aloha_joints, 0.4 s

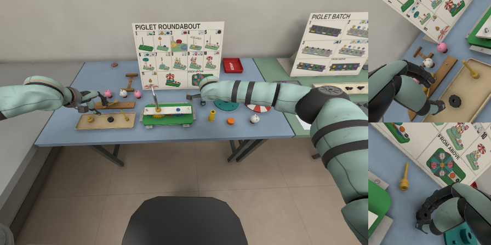R joints 84 38 -84 83 65 -77 107, 622 -86 14, 0 0 -100, 99 -13 0, 22, tips 13 21 105, 20 55 106, 6 56 106. L joints 62 94 -65 116 75 -48 60, 511 352 92, 0 0 -100, -99 13 0, 35, tips 13 -15 104, 20 -63 105, 5 -64 105. Torso joints 192. Base. Head 1 46. Camera 170 3 517, 54 1 -84, 2 -100 0
[1.074, 1.640, -1.133, 2.024, 1.309, -0.844, 1.039, 0.44, 0.013, -0.015, 0.104, 0.020, -0.063, 0.105, 0.005, -0.064, 0.105, 1.468, 0.660, -1.458, 1.449, 1.137, -1.351, 1.875, 0.27, 0.013, 0.021, 0.105, 0.020, 0.055, 0.106, 0.006, 0.056, 0.106, 0.192, 0.000, 0.000, 0.000, 0.017, 0.803]

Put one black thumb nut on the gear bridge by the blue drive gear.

[1.074, 1.640, -1.133, 2.024, 1.309, -0.844, 1.039, 0.44, 0.013, -0.015, 0.104, 0.020, -0.064, 0.105, 0.005, -0.063, 0.105, 1.471, 0.663, -1.456, 1.453, 1.142, -1.356, 1.874, 0.07, 0.014, 0.030, 0.102, 0.019, 0.053, 0.105, 0.005, 0.051, 0.104, 0.192, 0.000, 0.000, 0.000, 0.017, 0.803]
